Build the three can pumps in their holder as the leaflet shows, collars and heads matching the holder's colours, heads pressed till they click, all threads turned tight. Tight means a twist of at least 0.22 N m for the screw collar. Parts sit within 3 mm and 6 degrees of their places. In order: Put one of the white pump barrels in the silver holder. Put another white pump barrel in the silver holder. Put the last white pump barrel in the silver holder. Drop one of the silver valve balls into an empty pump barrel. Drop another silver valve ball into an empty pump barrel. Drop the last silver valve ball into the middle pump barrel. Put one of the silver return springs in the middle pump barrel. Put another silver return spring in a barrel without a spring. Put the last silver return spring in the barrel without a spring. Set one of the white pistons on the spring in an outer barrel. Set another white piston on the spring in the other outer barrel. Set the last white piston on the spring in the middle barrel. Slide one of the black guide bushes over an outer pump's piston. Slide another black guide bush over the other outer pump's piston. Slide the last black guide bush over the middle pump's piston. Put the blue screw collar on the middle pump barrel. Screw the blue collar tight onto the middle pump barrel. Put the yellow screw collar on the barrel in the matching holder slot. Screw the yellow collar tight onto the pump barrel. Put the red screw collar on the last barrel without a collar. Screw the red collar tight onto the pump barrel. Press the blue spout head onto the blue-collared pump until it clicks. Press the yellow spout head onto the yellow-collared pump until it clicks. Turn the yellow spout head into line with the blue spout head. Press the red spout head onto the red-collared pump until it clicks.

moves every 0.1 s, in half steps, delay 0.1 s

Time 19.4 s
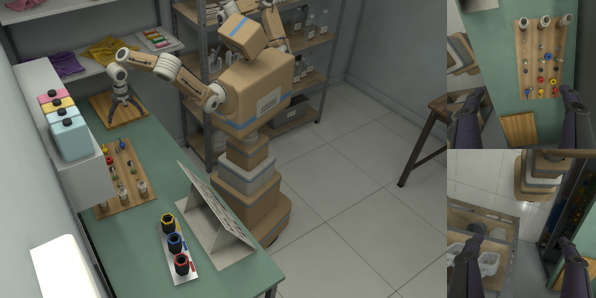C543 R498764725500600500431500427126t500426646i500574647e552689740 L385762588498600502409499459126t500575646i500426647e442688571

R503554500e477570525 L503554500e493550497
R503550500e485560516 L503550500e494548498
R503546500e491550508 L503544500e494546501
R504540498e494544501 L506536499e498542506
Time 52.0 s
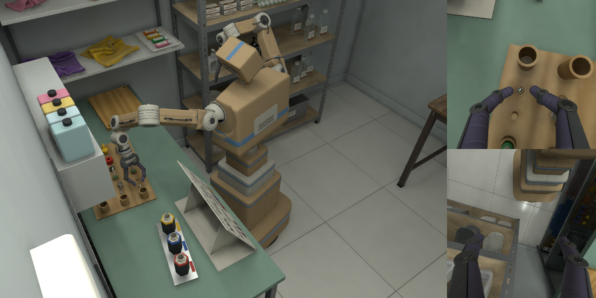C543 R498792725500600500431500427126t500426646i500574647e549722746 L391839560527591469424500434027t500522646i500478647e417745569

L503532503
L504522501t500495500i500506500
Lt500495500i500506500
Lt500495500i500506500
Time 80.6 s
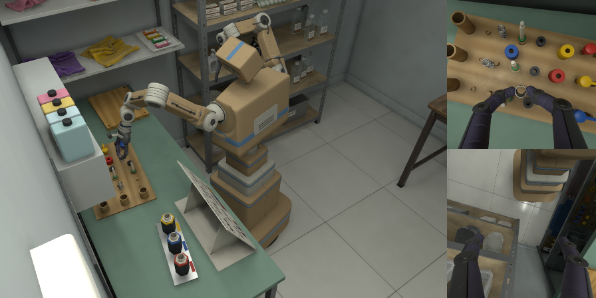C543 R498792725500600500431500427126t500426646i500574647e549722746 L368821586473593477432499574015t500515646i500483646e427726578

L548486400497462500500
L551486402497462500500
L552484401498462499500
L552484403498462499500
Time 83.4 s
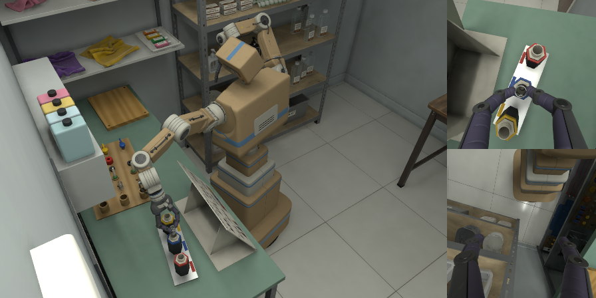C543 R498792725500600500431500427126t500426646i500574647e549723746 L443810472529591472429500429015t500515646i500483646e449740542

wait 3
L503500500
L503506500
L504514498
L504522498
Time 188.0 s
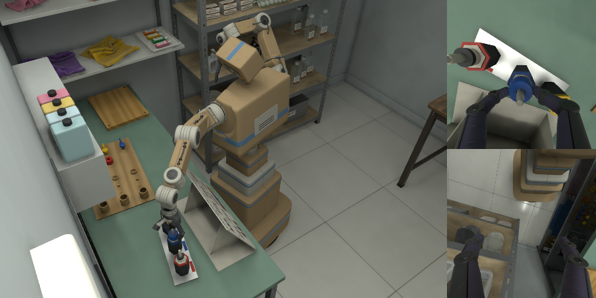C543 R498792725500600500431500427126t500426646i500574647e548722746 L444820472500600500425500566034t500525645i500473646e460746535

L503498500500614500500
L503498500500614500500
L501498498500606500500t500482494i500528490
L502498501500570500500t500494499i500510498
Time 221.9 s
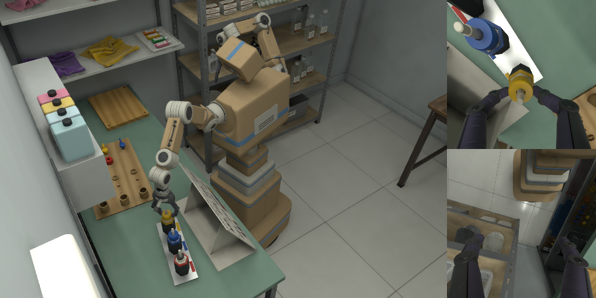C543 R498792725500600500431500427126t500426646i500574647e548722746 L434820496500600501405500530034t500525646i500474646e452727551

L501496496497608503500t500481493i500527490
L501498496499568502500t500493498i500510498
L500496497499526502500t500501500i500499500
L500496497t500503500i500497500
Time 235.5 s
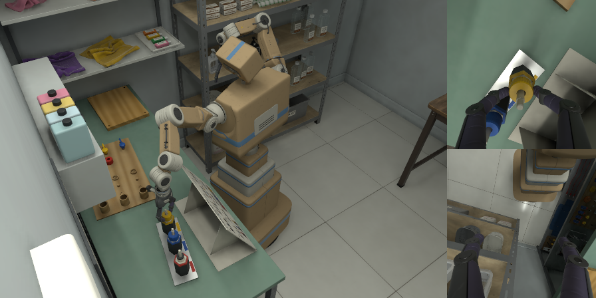C543 R498792725500600500431500427126t500426646i500574647e548722746 L434821496499600500548500587038t500527646i500472646e442733551

Lt500506500i500494500
Lt500506500i500496500
Lt500503500
hold
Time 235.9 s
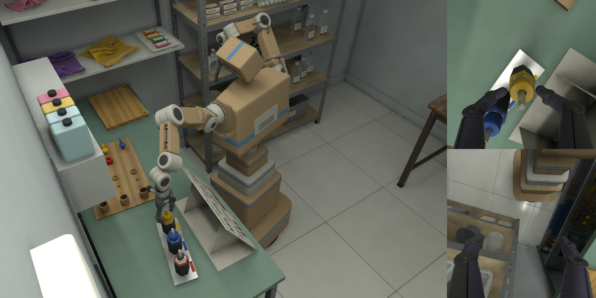C543 R498792725500600500431500427126t500426646i500574647e548722746 L434821496500600500548500587050t500534646i500467646e442734551

L503496500
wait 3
L502498501500454500500
L502498501500410500500
L503496500500388500500
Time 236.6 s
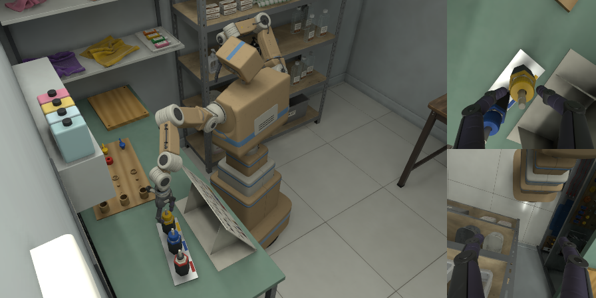C543 R498792725500600500431500427126t500426646i500574647e548722746 L434821496500600500539500592050t500534646i500467646e442733551

L503496500500388500500
L503498500500390500500
L503498500500388500500
L503496500500386500500
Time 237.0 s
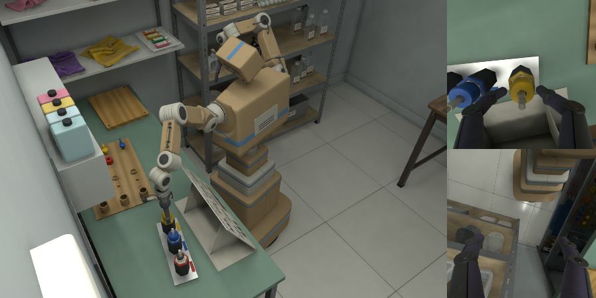C543 R498792725500600500431500427126t500426646i500574647e548722746 L434822496500600501461499592050t500534646i500467646e446730551

L502496501500386500500
L502498501500390500500
L503498500500388500500
L503496500501390498500
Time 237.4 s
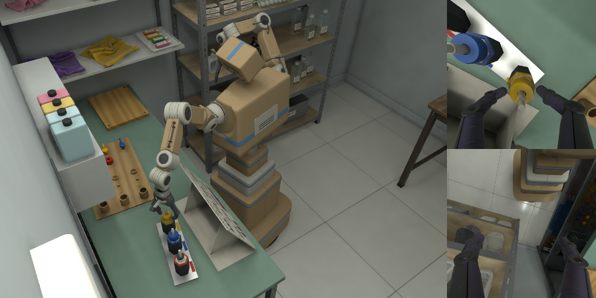C543 R498792725500600500431500427126t500426646i500574647e548722746 L434822496499600501406499534050t500534646i500467646e451728551

L503496500501388498500
L503498500500388500500
L502498501500388500500
L502496501501388498500
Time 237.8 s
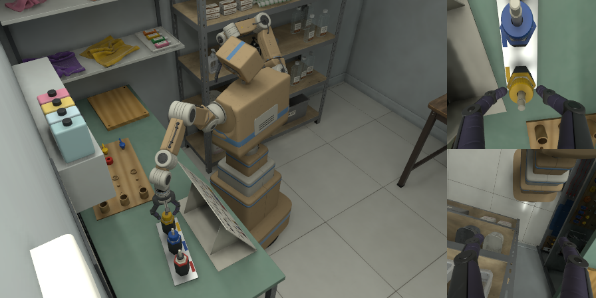C543 R498792725500600500431500427126t500426646i500574647e548722746 L434822496499600501410499456050t500534646i500467646e456727549

L502498501501388498500
L503498500501386498500
L503498500500388500500
L503496500500388500500
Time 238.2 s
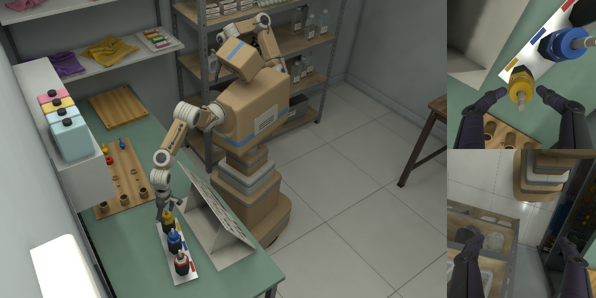C543 R498792725500600500431500427126t500426646i500574647e548722746 L434822496499600501470500404050t500534646i500467646e461728547

L503498500501386498500t500495500i500504500
L503498500501388498500
L502498501501398498500t500495500i500504500
L502496501500432500500t500495500i500504500
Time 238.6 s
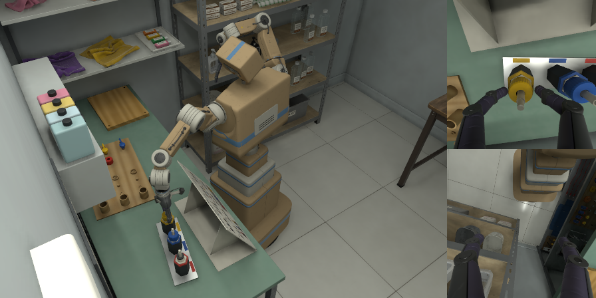C543 R498792725500600500431500427126t500426646i500574647e548722746 L434822496499600500540501408046t500531646i500469646e464730544

Lt500495500i500504500
L503498500500496500500t500499500i500501500
Lt500492498i500513497
L503498500500508500500t500483494i500526491
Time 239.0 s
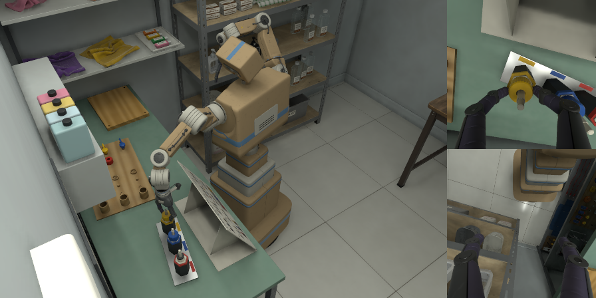C543 R498792725500600500431500427126t500426646i500574647e548722746 L434822496499600500572501431039t500527646i500471647e466731543

L503498500500548500500t500476490i500535485
L503498500500590500500i500533486
L503496500500610500500t500476491i500534486
L504496501499614502500
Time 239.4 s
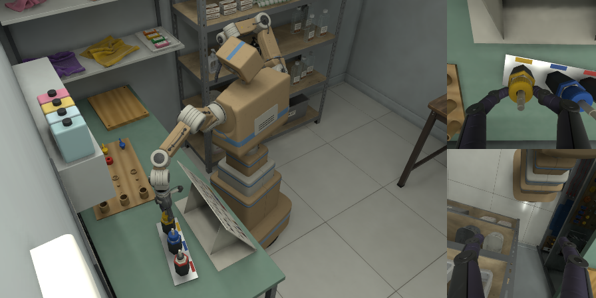C543 R498792725500600500431500427126t500426646i500574647e548722746 L434822496500600501546501411034t500525645i500474646e464730544

L504496501499614502500i500535485
L504496501499614502500
L503498500499614502500e470494515
L503496500499618502500
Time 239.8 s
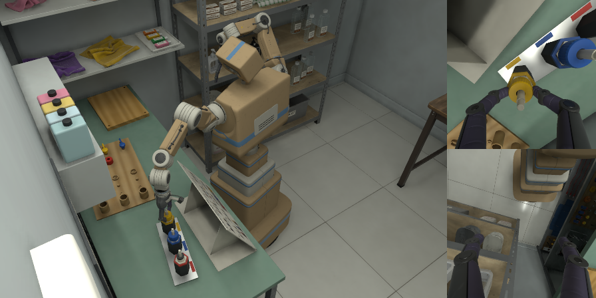C543 R498792725500600500431500427126t500426646i500574647e548722746 L434822496500600500467500406034t500524645i500474646e460728547

L503496500500616500500
L504498498500614500500
L504496498499614502500
L504496498499616502500
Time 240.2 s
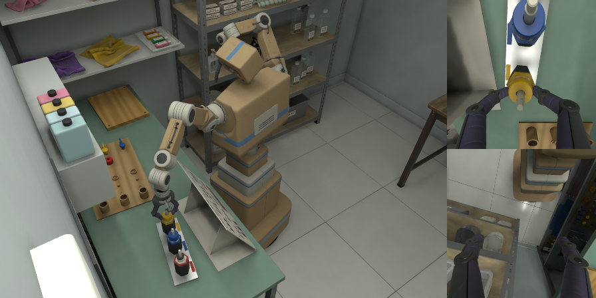C543 R498792725500600500431500427126t500426646i500574647e549722746 L434822496500600501408500462034t500524645i500474646e454727550

L504496498499614502500
L504496498499614502500
L504496498499614502500
L503496497499610502500
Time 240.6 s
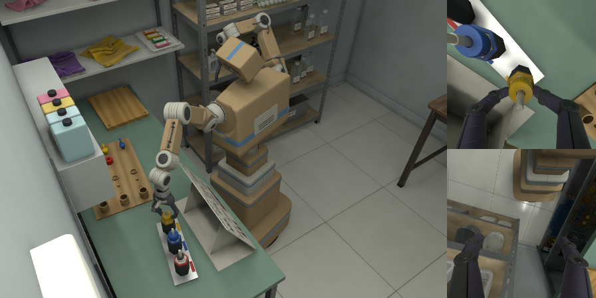C543 R498792725500600500431500427126t500426646i500574647e549722746 L434822496500600501409500542034t500525646i500474646e450728551

L503496497499580502500
L503496497500548500500
L503496497500528500500
L503496497500522500500
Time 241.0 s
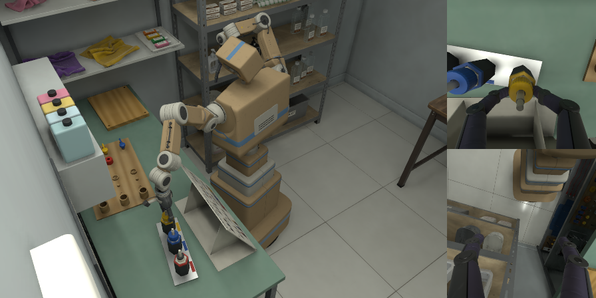C543 R498792725500600500431500427126t500426646i500574647e549722746 L434822496500600501448499586034t500525646i500474646e446730551

L503496497499522502500
L501496498499524502500
L503496497499522502500
L503496497500522500500
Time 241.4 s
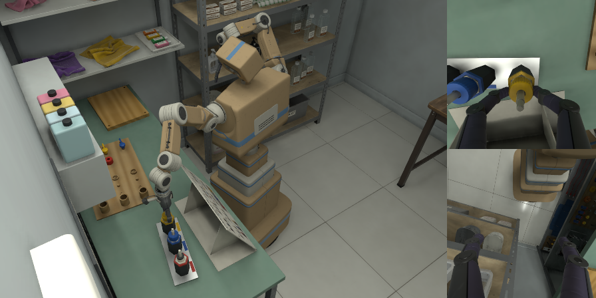C543 R498792725500600500431500427126t500426646i500574647e549722746 L434822496500600501462499592034t500525646i500474646e446731551

L503496497500524500500
L501496498499524502500
L501496498499518502500
L501496498499512502500
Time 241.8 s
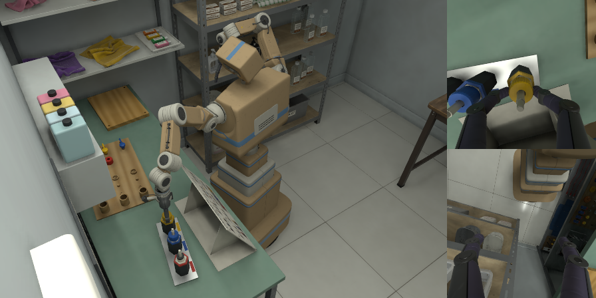C543 R498792725500600500431500427126t500426646i500574647e548722746 L434822496500600501480499598034t500525646i500474646e445731551

L503496500500498500500
hold
hold
hold
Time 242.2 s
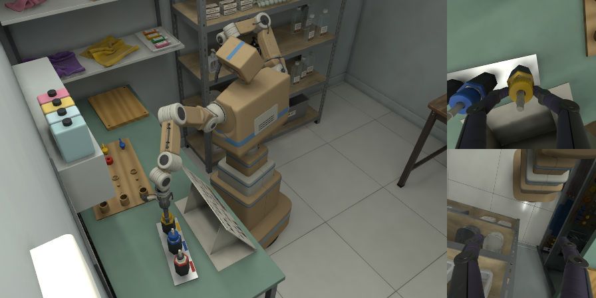C543 R498792725500600500431500427126t500426646i500574647e548722746 L434822496500600501481499598034t500525646i500474646e445731551

hold
Lt500483494i500525491
Lt500495499i500508499
L503496500497500500500t500501500i500499500
Lt500503500i500497500
L502494501t500505500i500495500
L502480501t500507500i500493500
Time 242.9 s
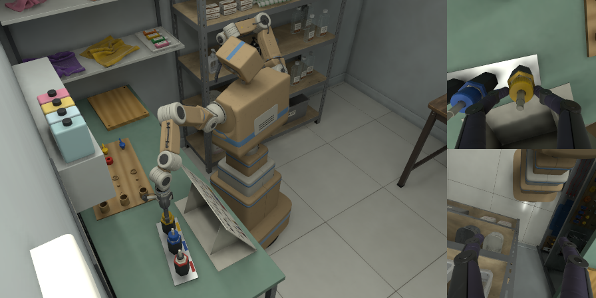C543 R498792725500600500431500427126t500426646i500574647e549722746 L434822496500600500480500598040t500528646i500472646e444731552

L495466506t500507500i500494500
L471456520499502504500
L444458534498502509500t500502500
L424480546498502512500
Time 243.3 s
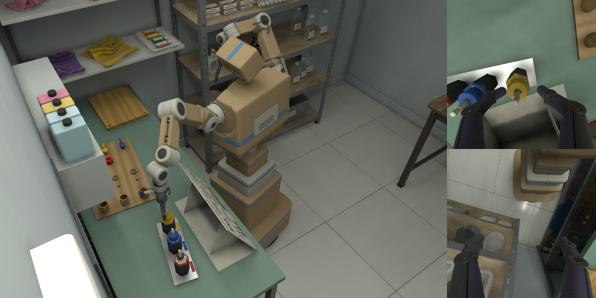C543 R498792725500600500431500427126t500426646i500574647e549722746 L430815499498600499481501598053t500536646i500466646e444728555

L413500553500502513500
L409512555499502514500
L409512555499502514500
L409512558499502514500
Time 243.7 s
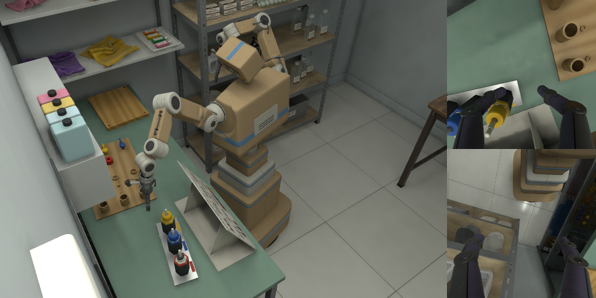C543 R498792725500600500431500427126t500426646i500574647e548722746 L411816510489599497483501598054t500536646i500465646e439725562

L410510561497502516500
L414510562497502516500
L416512566499502517500
L418512570500502516500
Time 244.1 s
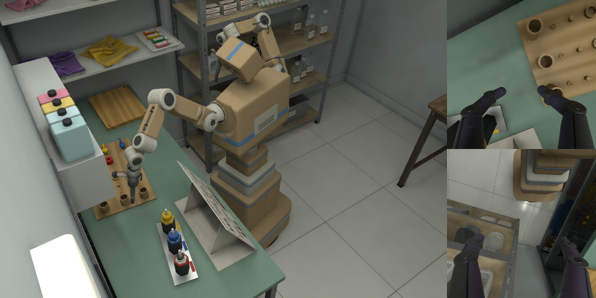C543 R498792725500600500431500427126t500426646i500574647e549722746 L394818521481598496484501599054t500536646i500465646e433725570

L422512574499502514500
L427512580497502516500
L431512586497502516500
L438512589497502516500
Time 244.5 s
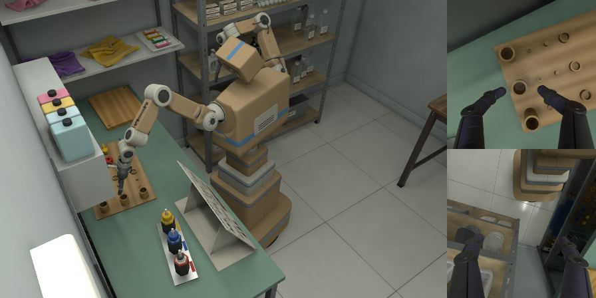C543 R498792725500600500431500427126t500426646i500574647e549722746 L375822538469595495485500599054t500536646i500465646e428725578

L441512592500502516500
L449512595500502516500
L454512599499504514500
L458510603497504516500
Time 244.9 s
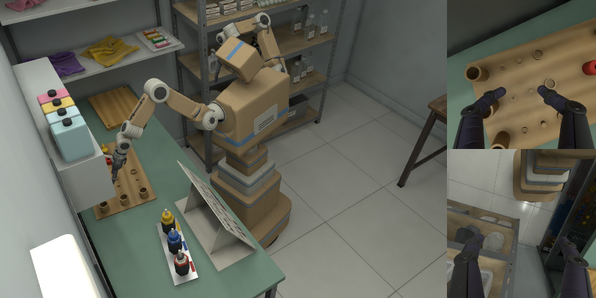C543 R498792725500600500431500427126t500426646i500574647e549722746 L362826558460591495487500599054t500536646i500465646e426724586

L461512605497502516500
L464512605499502514500
L465512603499502514500
L465512603499502514500
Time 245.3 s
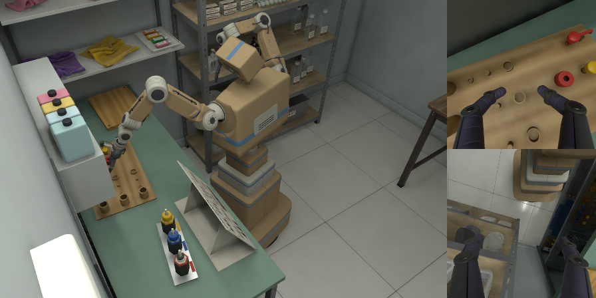C543 R498792725500600500431500427126t500426646i500574647e549722746 L353829579450587494488500599054t500536646i500465646e425724588

L468512600499502514500
L471510590498502512500
L477512574500502510500
L486516546
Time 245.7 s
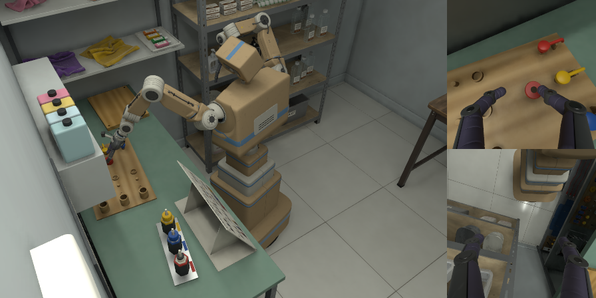C543 R498792725500600500431500427126t500426646i500574647e549722746 L346832599443582493490501599054t500536646i500465646e420728595

L496518520
L501510506500500503500
hold
hold
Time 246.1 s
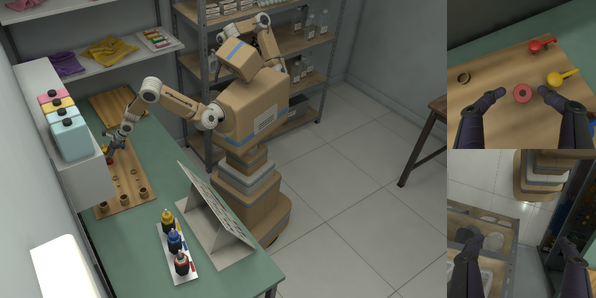C543 R498792725500600500431500427126t500426646i500574647e549722746 L344835603441581494490500599054t500536646i500465646e417732598

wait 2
L503498500
L503506500
L504518501
L504530501501500498500
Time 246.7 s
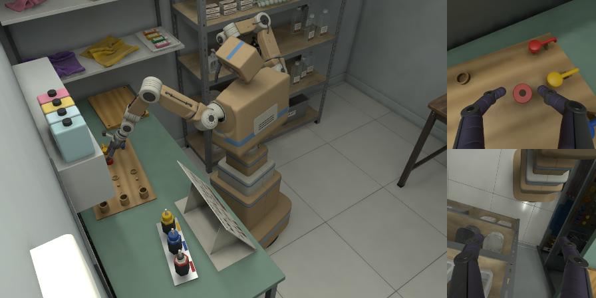C543 R498792725500600500431500427126t500426646i500574647e549722746 L344836603441581494490500599054t500536646i500465646e417732599

L503534503t500495500i500505500
L503528503
L504516501t500495500i500505500
Lt500495500i500505500
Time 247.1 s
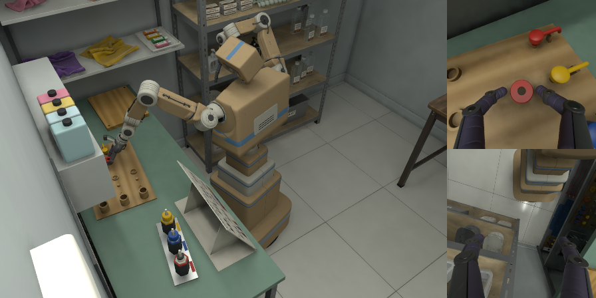C543 R498792725500600500431500427126t500426646i500574647e549722746 L345842604442581494490500599049t500533646i500467646e413737599

L503498500t500495500i500505500
Lt500495500i500505500
Lt500499500i500501500
Lt500491497i500514496
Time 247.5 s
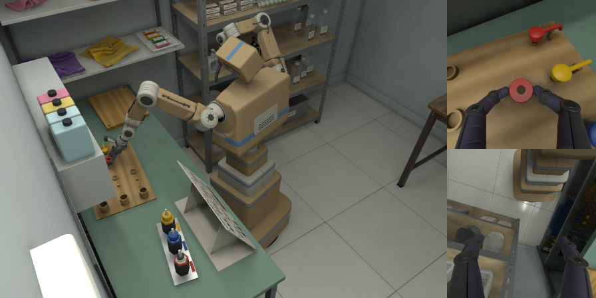C543 R498792725500600500431500427126t500426646i500574647e549722746 L345844604442581494490500599038t500527646i500473647e413738599

Lt500482493i500527490
L503492500t500476490i500534485
L504478498t500477491
L506460492500498500500i500535485
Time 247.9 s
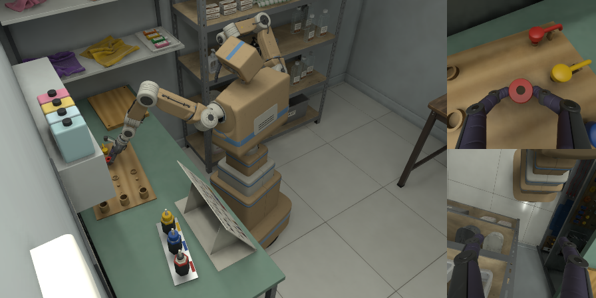C543 R498792725500600500431500427126t500426646i500574647e549722746 L345844604442581494490500599034t500525645i500474646e413738599

L519440474503492497500
L536432452505484494500
L551444431508478491500
L559462414507472488500
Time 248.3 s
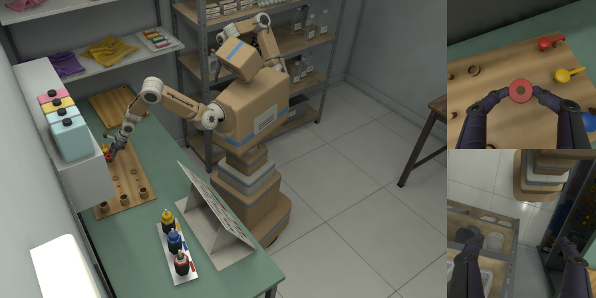C543 R498792725500600500431500427126t500426646i500574647e549722746 L350832597444583492482498598034t500525645i500474646e419729594

L563474409509468486500
L564476408507468488500
L565474406506468489500
L565474406506468489500
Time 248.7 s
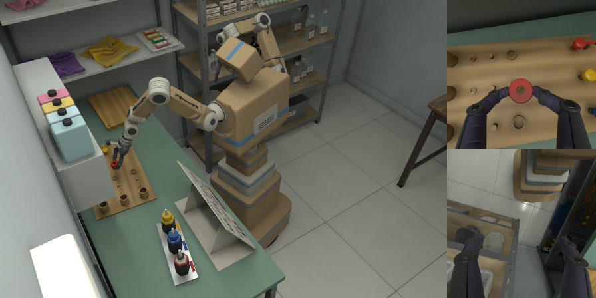C543 R498792725500600500431500427126t500426646i500574647e549722746 L362827578454588486462494592034t500525645i500474646e429722582

L564474408504466488500
L565476406503466490500
L565476406502466491500
L564474408502466491500
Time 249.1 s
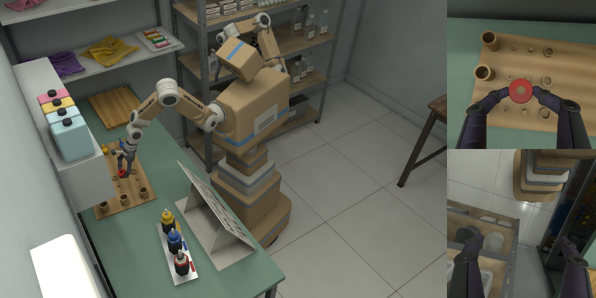C543 R498792725500600500431500427126t500426646i500574647e549722746 L376823558464591480441494580034t500525645i500474646e439718573

L563474409502466491500
L564476408499466492500
L563476409498466493500
L563474409498466493500
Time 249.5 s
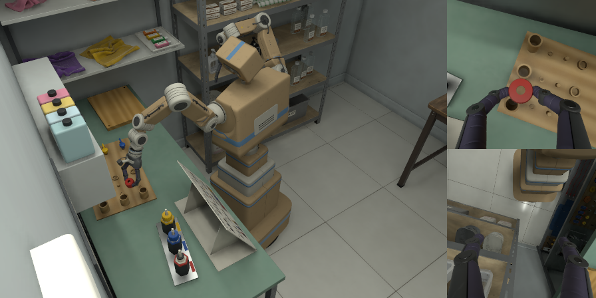C543 R498792725500600500431500427126t500426646i500574647e549722746 L389818539475593474423497564034t500525645i500474646e450718564

L564474408498466493500
L564476408495466493500
L563476409494466495500
L563474409494466495500
